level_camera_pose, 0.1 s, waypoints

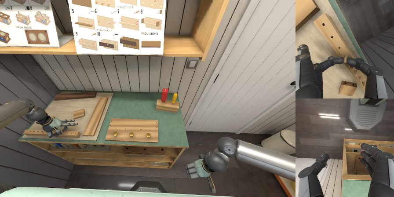R 286 742 112, -1 100 -1, -99 -1 -10, 84, tips 0 -52 145, 23 49 146, 0 50 147, -23 50 147. L -602 722 344, 3 100 3, -61 4 -79, 4, tips 0 13 129, 23 -93 137, 0 -9 130, -23 -94 137. Base. Head 2 47. Camera 1641, 0 73 68, 100 0 0
R571685278499600499401499490084t500500500i500500500m500500500r500500500 L349680336503600503439504421004t500500500i500500500m500500500r500500500 B500500500 E500500

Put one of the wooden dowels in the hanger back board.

R571686278499600499401499490084m500499500 L351672336502600503439504421000t500498498i500502501m500505498r500503502 E499500
